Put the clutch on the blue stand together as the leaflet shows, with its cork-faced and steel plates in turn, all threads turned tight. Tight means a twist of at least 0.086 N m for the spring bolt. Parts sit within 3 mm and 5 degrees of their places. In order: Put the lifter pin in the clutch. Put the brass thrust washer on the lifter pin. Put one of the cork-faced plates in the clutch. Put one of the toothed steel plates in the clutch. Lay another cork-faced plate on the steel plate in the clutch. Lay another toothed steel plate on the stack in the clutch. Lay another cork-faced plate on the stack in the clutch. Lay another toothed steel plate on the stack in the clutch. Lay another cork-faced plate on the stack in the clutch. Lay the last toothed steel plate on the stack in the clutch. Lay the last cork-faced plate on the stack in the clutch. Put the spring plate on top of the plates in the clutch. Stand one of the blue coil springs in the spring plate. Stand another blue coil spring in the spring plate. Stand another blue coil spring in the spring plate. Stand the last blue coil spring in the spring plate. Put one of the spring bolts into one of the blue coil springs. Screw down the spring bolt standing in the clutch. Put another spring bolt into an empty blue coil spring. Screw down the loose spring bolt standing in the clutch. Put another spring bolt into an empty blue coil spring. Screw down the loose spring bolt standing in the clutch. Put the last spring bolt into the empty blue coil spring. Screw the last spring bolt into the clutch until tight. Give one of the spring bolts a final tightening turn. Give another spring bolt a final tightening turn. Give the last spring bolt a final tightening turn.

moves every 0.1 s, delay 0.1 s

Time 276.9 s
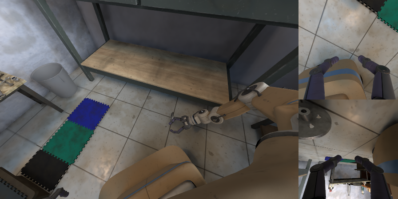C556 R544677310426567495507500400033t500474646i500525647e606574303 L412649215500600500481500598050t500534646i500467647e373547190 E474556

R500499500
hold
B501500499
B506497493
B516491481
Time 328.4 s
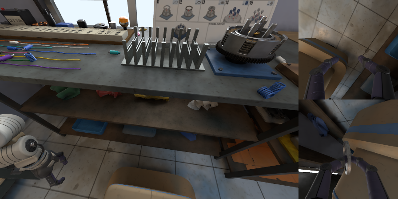C549 R574669212455541580433544440000t500495645i500509645e601587173 L407634262499599489462510592050t500534646i500467647e363544253 E508549

R513490498
R513491498
R514491498
R514491498
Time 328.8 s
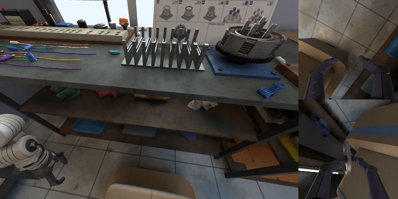C549 R581665211455541579433544440000t500495645i500509645e606583173 L407634263498599489462509592050t500534646i500467647e363545254 E508549

R513491498e509489497
R513491498e509489497
R513490499e508492499
R514491499
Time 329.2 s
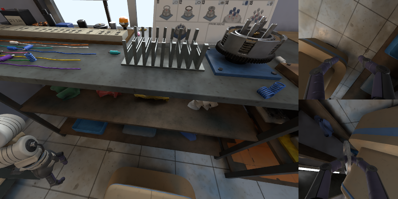C549 R587661210455541579433544440000t500495645i500509645e610579172 L407634263498599489462509592050t500534646i500467647e363545254 E508549

R512492500499501500500
R511492501496502499500
R510492501493503499500
R509493501491504498500
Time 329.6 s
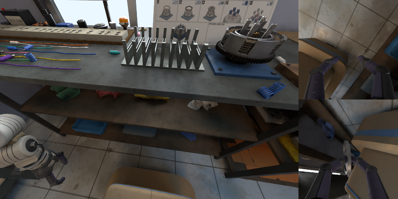C549 R592659211458546578432541439000t500495645i500509645e618573174 L407634263498599489462509592050t500534646i500467647e363545254 E508549

R508493502490505497500
R509493502490505497500
R509493502490504498500
R508493502490504498500
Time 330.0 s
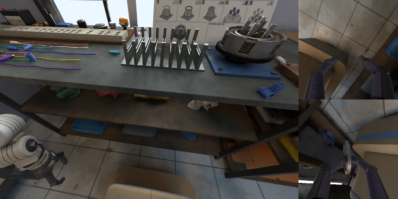C549 R595657212465559573430535438000t500495645i500509645e628564179 L407634263498599489462509592050t500534646i500467647e363545254 E508549

R508493503490504498500
R508494503490504498500
R509494503490504498500
R509493503489505498500
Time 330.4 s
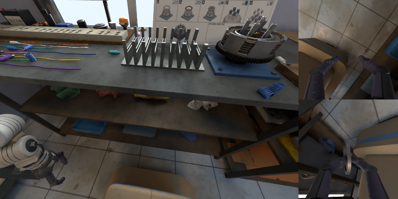C549 R599655213472571564427528438000t500495645i500509645e635556186 L407634263498599489462509592050t500534646i500467647e363545253 E508549

R508493503489505497500
R508493503490504497500
R508493504490504498500
R509493504490504498500
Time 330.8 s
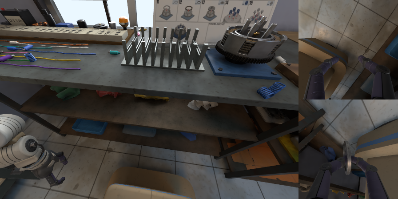C549 R603653214479582554423520439000t500495645i500509645e640549193 L407634262498599489462509592050t500534646i500467647e363545253 E508549

R509494504490504497500
R509494504490505497500
R508494503489505498500
R508493503489504498500
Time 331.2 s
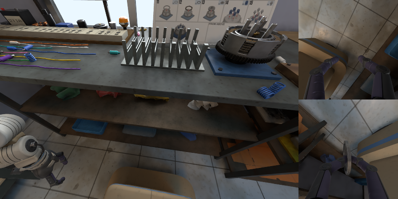C549 R607651215486590541420514442000t500495645i500509645e643543201 L407634262498599489462509592050t500534646i500467647e363545253 E508549

R509493504490504497500
R508494504490504498500
R508494504489505498500
R508494504490505498500
